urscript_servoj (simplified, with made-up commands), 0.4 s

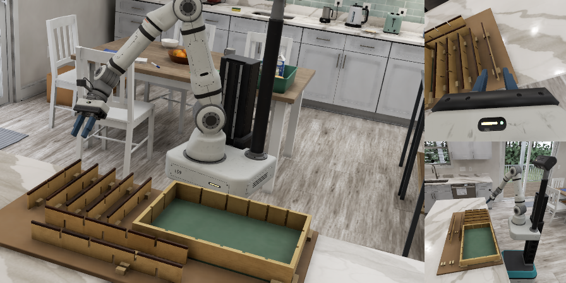R joints 52 11 131 76 41 69, 445 -269 154, 71 12 -70, 1 -99 -16, 34. Torso joints 539. Base. Camera 1666 880 835, -82 -44 -38, -50 86 11
servoj([0.9147, 0.1988, 2.2848, 1.3210, 0.7103, 1.2051])
rq_move(175)
set_torso([0.539])
set_base([0.000, 0.000, 0.0000])

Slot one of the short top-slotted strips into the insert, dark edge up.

servoj([0.7000, 0.3374, 2.1134, 1.3460, 0.5802, 1.1933])
